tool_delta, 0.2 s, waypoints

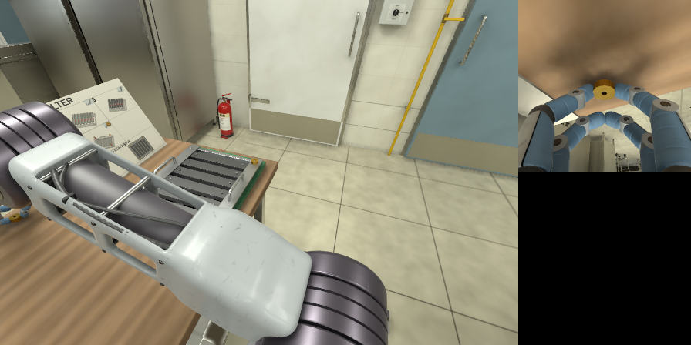R -710 507 461, -31 90 31, -72 -1 -69, 20, tips 19 -18 146, 18 18 146, -18 6 142, -18 -7 142. Base. Camera 535, 0 62 79, 100 0 0

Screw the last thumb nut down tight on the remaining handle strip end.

R487500473500500500485t500506498i500492498m500505502r500494502 B500500500
